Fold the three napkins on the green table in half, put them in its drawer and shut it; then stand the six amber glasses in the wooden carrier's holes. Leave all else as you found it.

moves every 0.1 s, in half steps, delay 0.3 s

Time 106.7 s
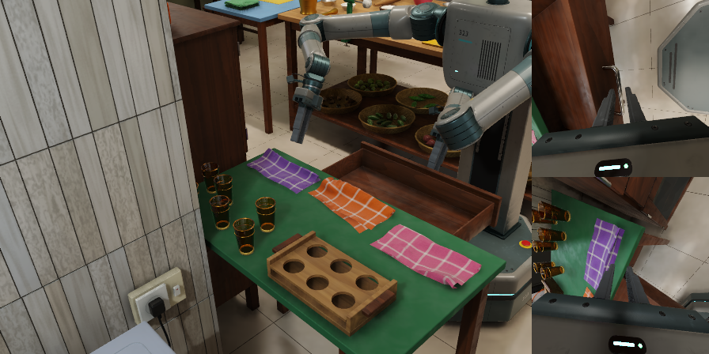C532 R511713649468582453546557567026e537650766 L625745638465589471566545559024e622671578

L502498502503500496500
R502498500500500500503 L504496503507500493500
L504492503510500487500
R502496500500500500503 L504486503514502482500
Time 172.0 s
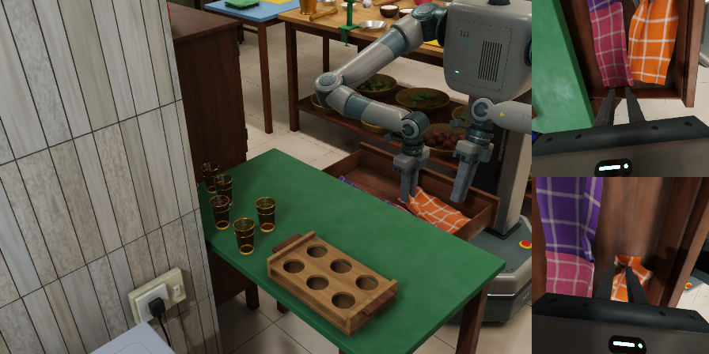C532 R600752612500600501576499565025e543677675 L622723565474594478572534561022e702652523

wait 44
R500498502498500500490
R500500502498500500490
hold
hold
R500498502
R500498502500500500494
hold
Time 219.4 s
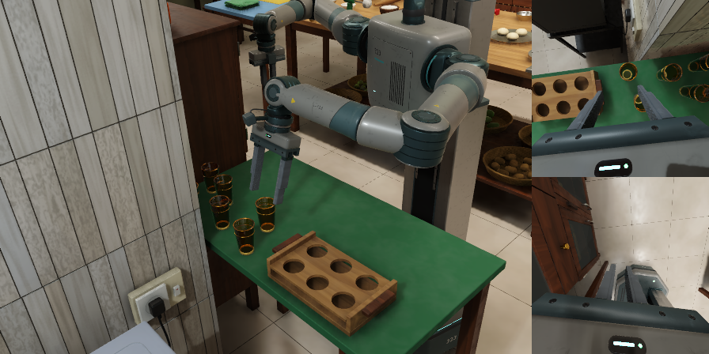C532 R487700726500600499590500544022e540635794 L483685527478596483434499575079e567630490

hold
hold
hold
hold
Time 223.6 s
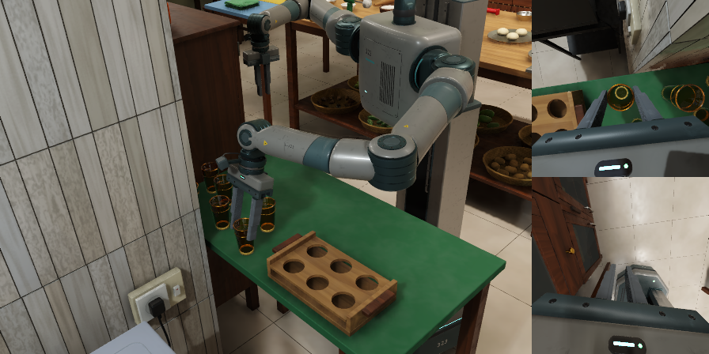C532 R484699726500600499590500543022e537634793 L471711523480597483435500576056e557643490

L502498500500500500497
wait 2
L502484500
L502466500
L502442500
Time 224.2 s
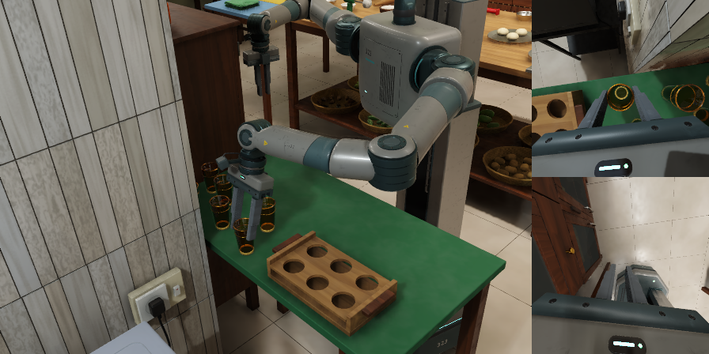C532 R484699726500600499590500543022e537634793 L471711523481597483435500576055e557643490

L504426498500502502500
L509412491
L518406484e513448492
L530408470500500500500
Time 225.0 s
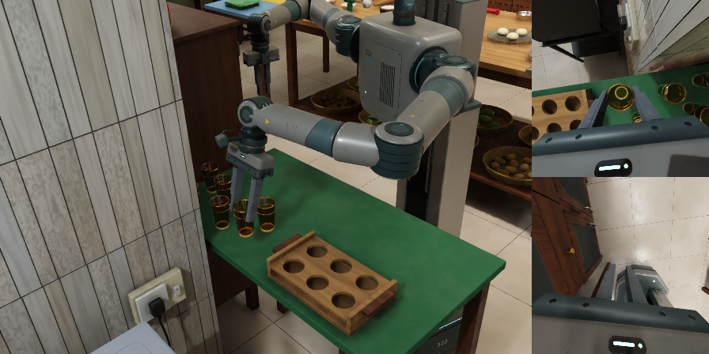C532 R484699726500600499590500543022e537635793 L474690519480597483435500576055e561633488

L573488426
L573492424
L575496424e589502469
L575496424e587498473
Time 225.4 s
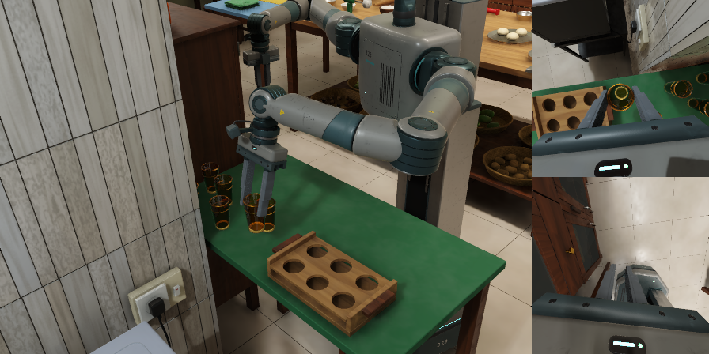C532 R484699726500600499590500543022e537636793 L483685510480597483435500576055e573631482

L575496424
L575496424
L575496424
L575498426
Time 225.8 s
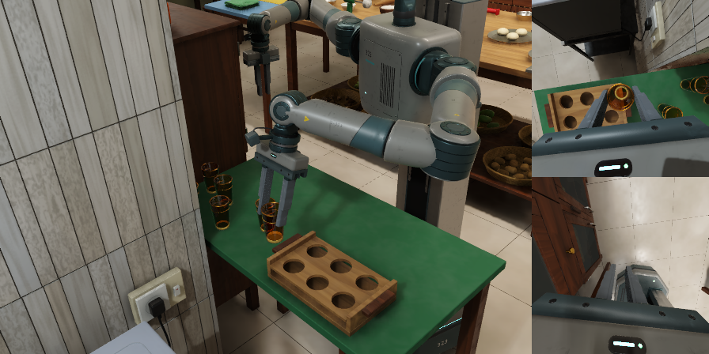C532 R484699726500600499590500543022e537635793 L494684498480597483435500576055e587631477

L575498426
L573498426
L573498424
L573498424
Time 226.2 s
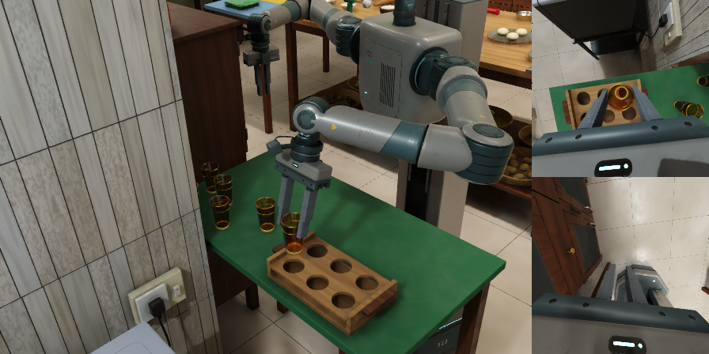C532 R484699726500600499590500543022e537635793 L505684486480597484435499576055e602633474

L573502424
L568520431e569506501
L559542440e563510502
L547558454
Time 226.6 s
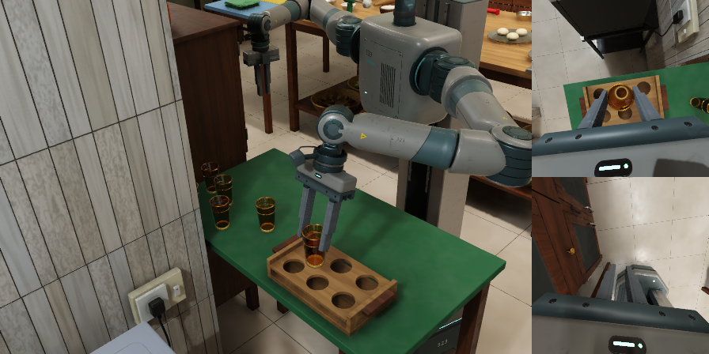C532 R484699726500600499590500543022e537635793 L516684474480597484435499576055e614634473

L536562465
L525552477
L518538484
hold
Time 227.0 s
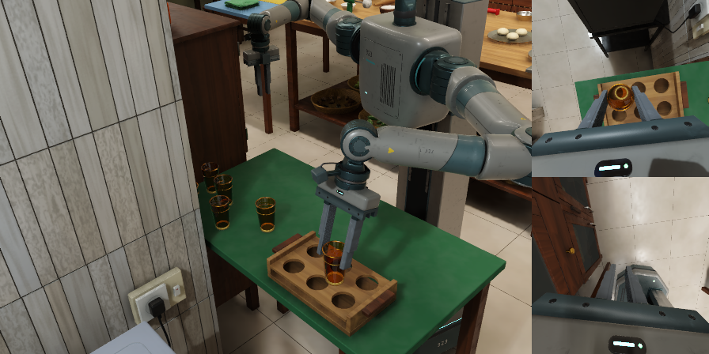C532 R484699726500600500590500543022e536635793 L526692464480597484435500576055e624636474

L505510495
hold
hold
L502498502
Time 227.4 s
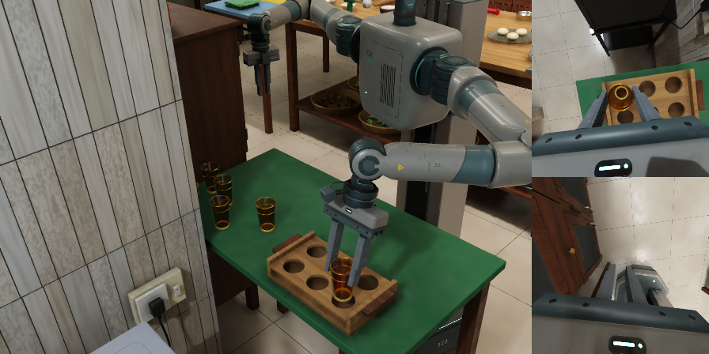C532 R484699726500600500590500543022e536635793 L527697462480597484435500576055e626637474

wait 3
L500496502
hold
hold
L500498502
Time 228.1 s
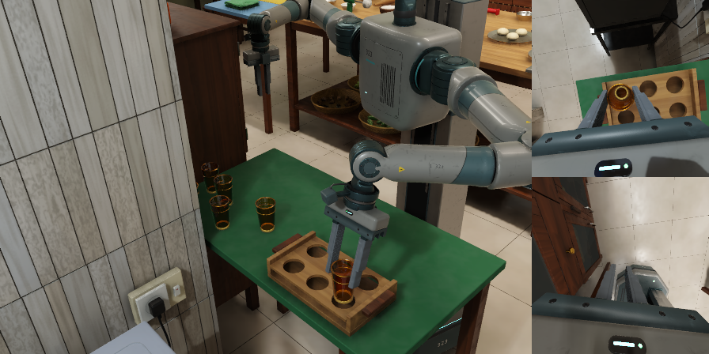C532 R484699726500600500590500543022e536635793 L527697462480597483435500576055e626637474

L502502504
L503506506
L503510506
L503510506
L502512504
L502512504
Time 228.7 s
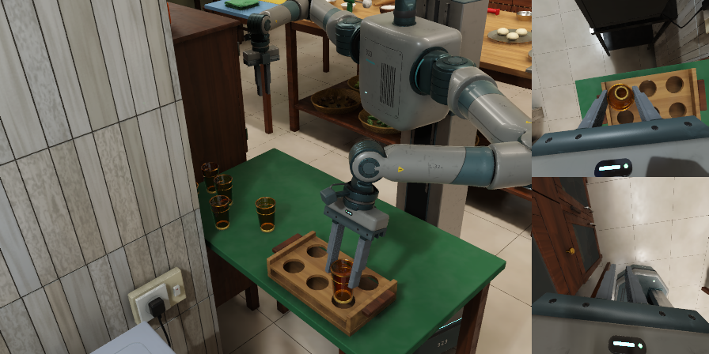C532 R484699726500600500590500543022e536635793 L527698463480597483435500576055e626638474

L502514502
L502514502
L502514502
L502512502
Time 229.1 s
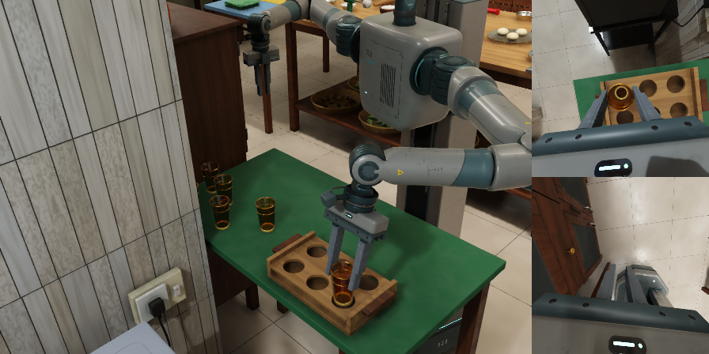C532 R484699726500600500590500543022e536635793 L528701463480597483435500576055e626638474

L502512502
L502512500
L502514500
L502514500
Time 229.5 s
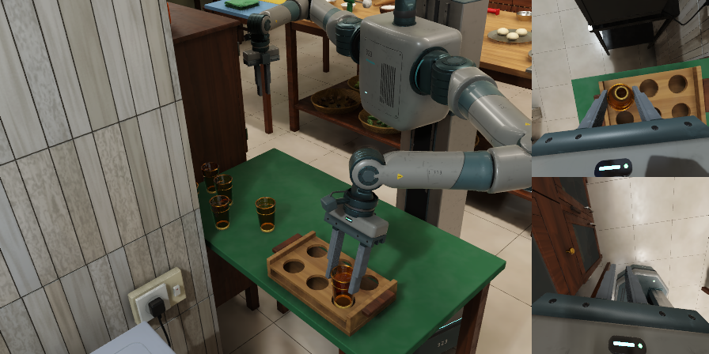C532 R484699726500600500590500543022e536635793 L528703463480597483435500576055e626639474

L502514502
L502512502
L502512502
L500512502
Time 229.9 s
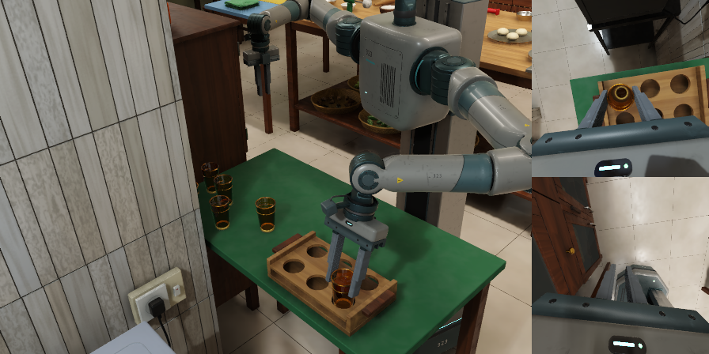C532 R484699726500600500590500543022e536635793 L528706463480597483435500576055e626640474

L500514500
L502498502
hold
hold
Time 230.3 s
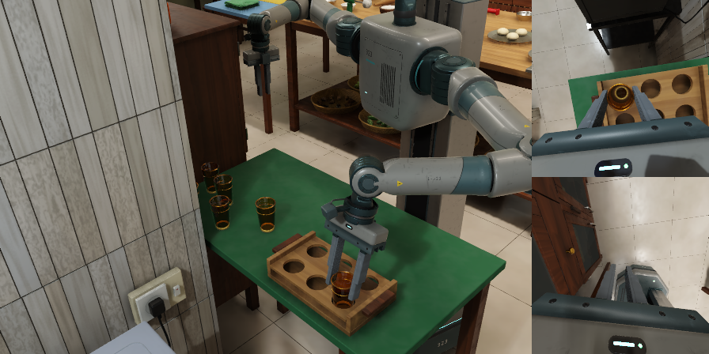C532 R484699726500600499590500543022e536635793 L528707463480596483435500576055e626640474

hold
hold
hold
L502498500500500500512
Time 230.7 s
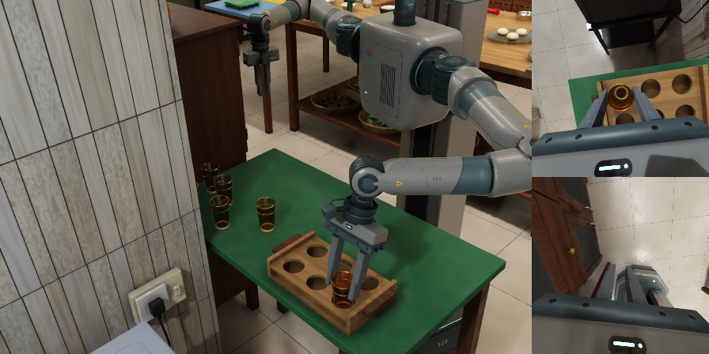C532 R484699726500600500590500543022e536635793 L528707463480597483435500576055e626640474

hold
hold
hold
hold
hold
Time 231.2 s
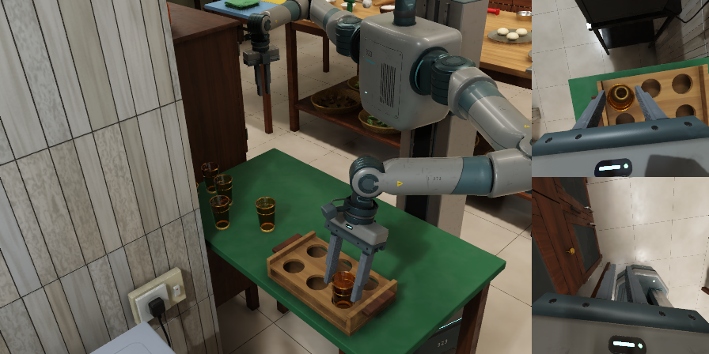C532 R484699726500600500590500543022e536635793 L528707463480597483435500576067e626640474

hold
L500494500
L500490500
L502478502
L502466502
L502448502
L504434503
L504444501
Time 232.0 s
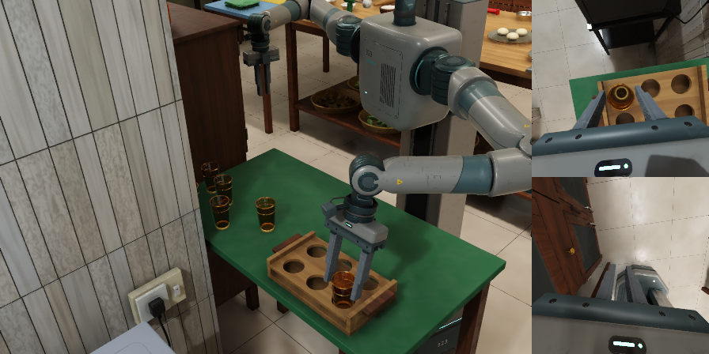C532 R484699726500600500590500543022e536635793 L528704463480597483435500576067e626640474

L502462502
L502484502
hold
hold
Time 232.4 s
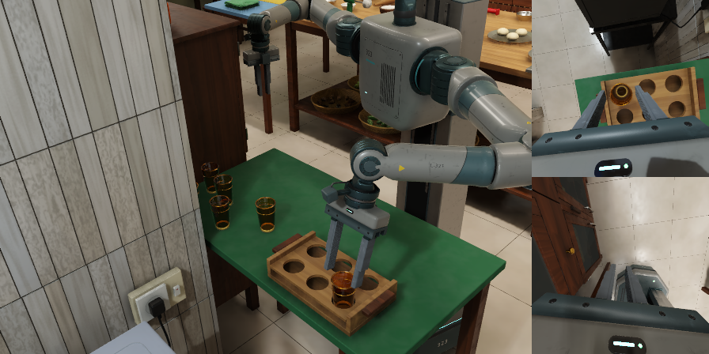C532 R484699726500600500590500543022e536635793 L528696463480597483435500576067e626638474

L496492515500500500503
L490486530500500500509
L478480551
L470476566
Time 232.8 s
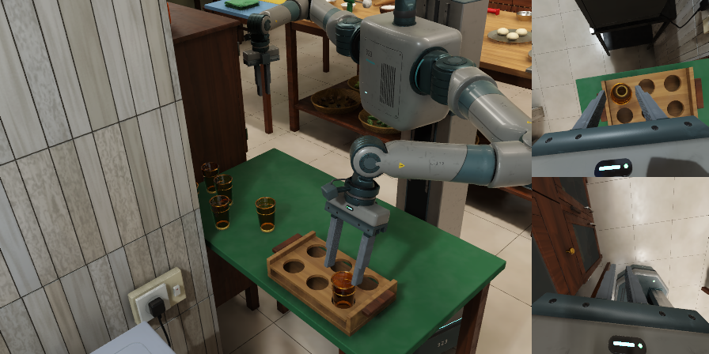C532 R484699726500600500590500543022e536635793 L528695464480597483435500576076e626638474

L464480583
L459488594e439494498
L456494600e432494501
L455498603500500500500e426494501
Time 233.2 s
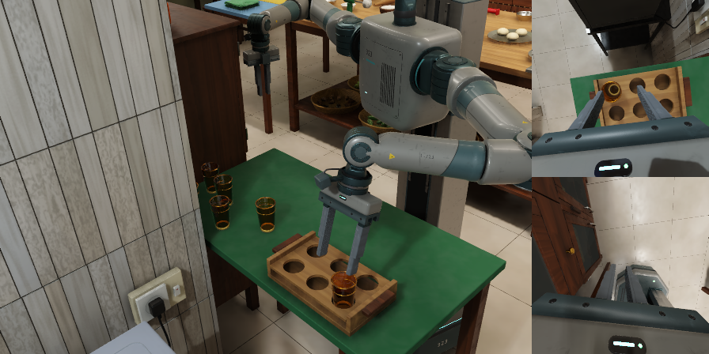C532 R484699726500600500590500543022e536635793 L523692475480597483435500576076e621637474

L455500603e422496502
L455498603e418498504
L455498603e414498507
L455498603e409496512
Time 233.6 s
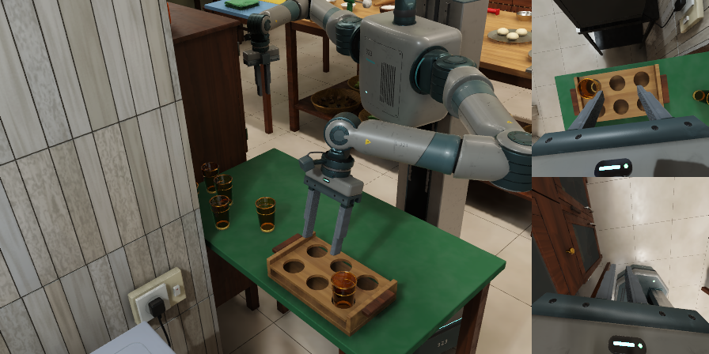C532 R484699726500600500590500543022e536635793 L516692490480597483435500576076e610636473

L457500602
L455500603
L455500603
L453500603
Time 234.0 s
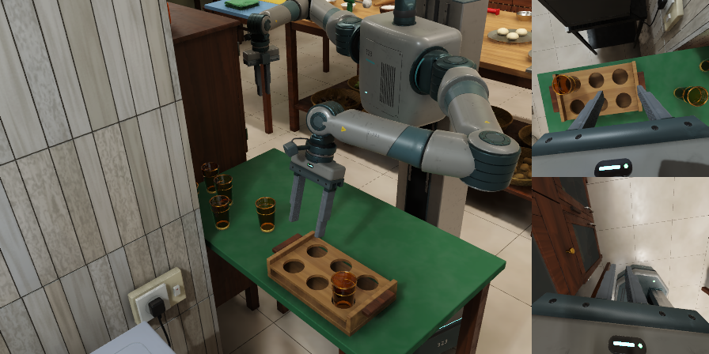C532 R484699726500600500590500543022e536635793 L509692504480597483435500576076e596636475

L452500601
L452500601
L450500599e395492544
L448502599
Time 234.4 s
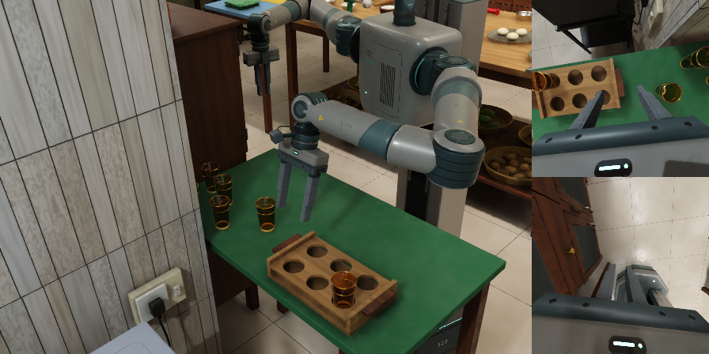C532 R484699726500600500590500543022e536635793 L502692521480597483435500576076e581636479

L448508595
L449518589
L457542574
L465566557
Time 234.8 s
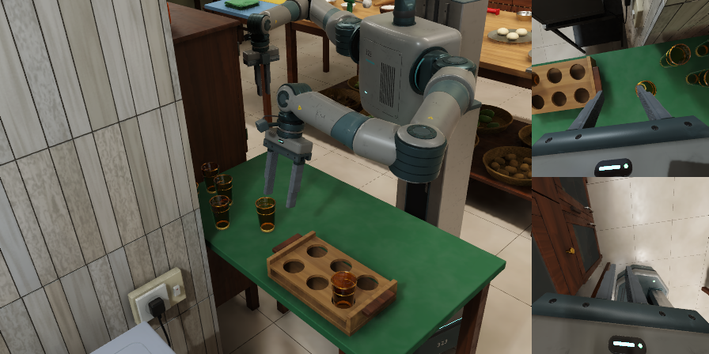C532 R484699726500600500590500543022e537635793 L493693536480597483435500576076e564635486

L476578531
L481578510
L487564496
L493548491
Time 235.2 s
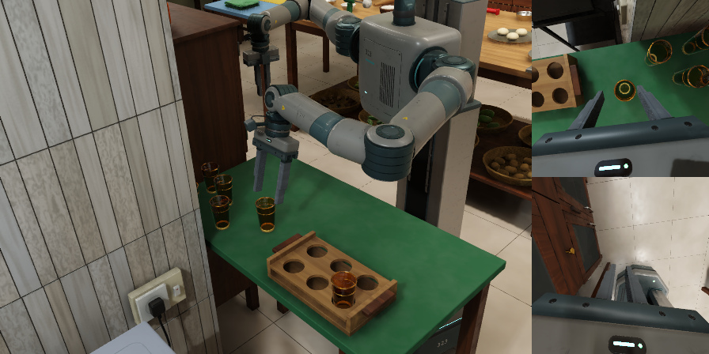C532 R484699726500600499590500543022e537635793 L487701546481597483435501576076e554640492

L495526495
L499512496
hold
hold
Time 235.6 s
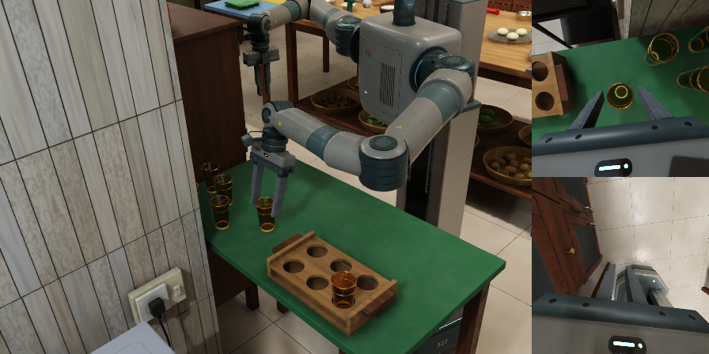C532 R484699726500600499590500543022e537635793 L485710546480597483435500576076e553646493

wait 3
L502498498
hold
hold
L502498498500500500497
hold
L502498500500500500497
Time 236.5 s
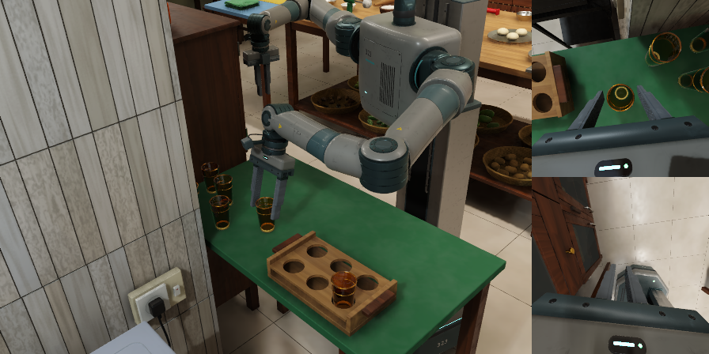C532 R484699726500600499590500543022e537635793 L485711546480597483435500576076e554646493

hold
L502498500500500500497
hold
L502498500500500500497
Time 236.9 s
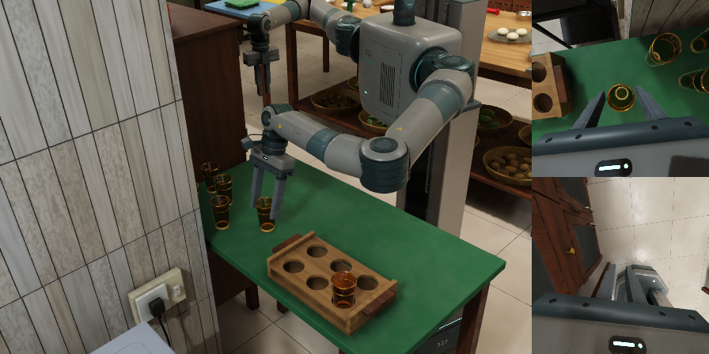C532 R484699726500600499590500543022e537635793 L485711545480597483435500576070e554646493

hold
L502500500500500500497
hold
L502500498500500500497
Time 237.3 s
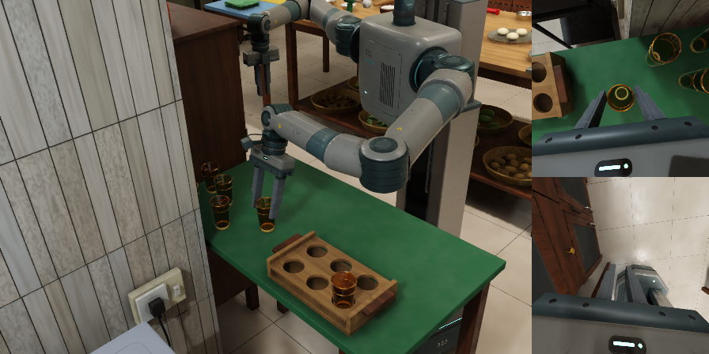C532 R484699726500600499590500543022e537635793 L485711546480597483435500576064e554646493

hold
L504498499500500500497
L504498499
L504498499500500500497
